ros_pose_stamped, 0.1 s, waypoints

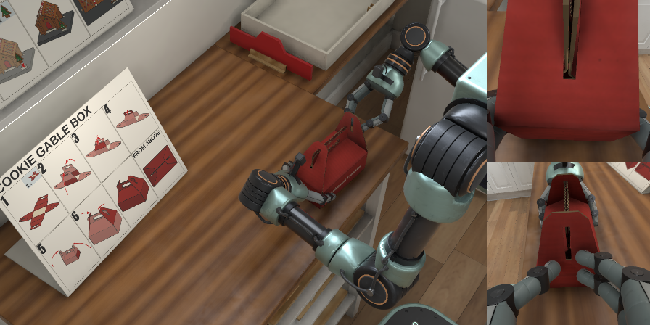R 416 -53 991, 1 82 -57, 100 -1 0, 16, tips 0 -18 146, 12 15 146, -12 16 147. L 417 112 912, -1 -79 -62, -100 1 -1, 99, tips 0 56 147, 12 -63 149, -12 -58 147. Base. Camera -205 1026 2280, 44 -48 -76, -74 -67 0
right_pose: {position: {x: 0.4164, y: -0.0534, z: 0.9914}, orientation: {x: -0.631, y: -0.622, z: -0.329, w: 0.325}}
right_gripper: {position: 0.0162}
right_thumb: {thumb_x: 0.0000, thumb_y: -0.0176, thumb_z: 0.1455}
right_index: {index_x: 0.0115, index_y: 0.0154, index_z: 0.1463}
right_middle: {middle_x: -0.0115, middle_y: 0.0160, middle_z: 0.1470}
left_pose: {position: {x: 0.4171, y: 0.1119, z: 0.9121}, orientation: {x: 0.630, y: -0.642, z: 0.309, w: 0.309}}
left_gripper: {position: 0.0994}
left_thumb: {thumb_x: 0.0000, thumb_y: 0.0562, thumb_z: 0.1466}
left_index: {index_x: 0.0115, index_y: -0.0629, index_z: 0.1491}
left_middle: {middle_x: -0.0115, middle_y: -0.0575, middle_z: 0.1470}
base: {forward: 0.0000, left: 0.0000, turn_left: 0.000}

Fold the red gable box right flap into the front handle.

right_pose: {position: {x: 0.4157, y: -0.0274, z: 0.9876}, orientation: {x: -0.631, y: -0.623, z: -0.329, w: 0.325}}
right_thumb: {thumb_x: 0.0000, thumb_y: -0.0178, thumb_z: 0.1448}
right_index: {index_x: 0.0115, index_y: 0.0153, index_z: 0.1464}
right_middle: {middle_x: -0.0115, middle_y: 0.0159, middle_z: 0.1471}
left_pose: {position: {x: 0.4173, y: 0.1119, z: 0.9122}, orientation: {x: 0.630, y: -0.639, z: 0.310, w: 0.314}}
left_gripper: {position: 0.0839}
left_thumb: {thumb_x: 0.0000, thumb_y: 0.0374, thumb_z: 0.1470}
left_index: {index_x: 0.0115, index_y: -0.0601, index_z: 0.1499}
left_middle: {middle_x: -0.0115, middle_y: -0.0323, middle_z: 0.1468}
base: {forward: 0.0000, left: -0.0001, turn_left: 0.000}
